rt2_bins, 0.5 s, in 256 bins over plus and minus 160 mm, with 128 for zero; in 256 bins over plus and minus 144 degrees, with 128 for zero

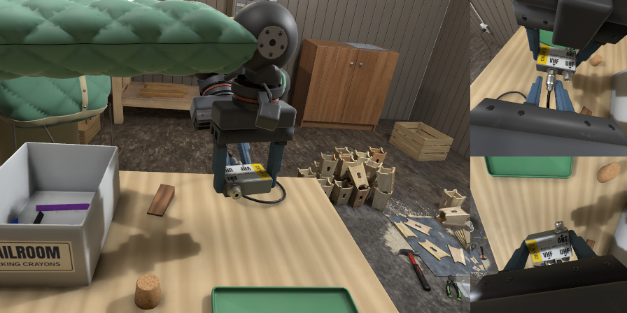R 912 -41 107, 3 -2 -100, -45 -89 0, 75. L 859 -5 104, 68 -30 -67, -45 -89 -7, 25. Camera 1194 -401 372, -58 68 -44, 72 69 10

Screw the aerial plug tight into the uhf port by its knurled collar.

0 128 128 128 128 128 128 111 128 128 129 168 110 121 196
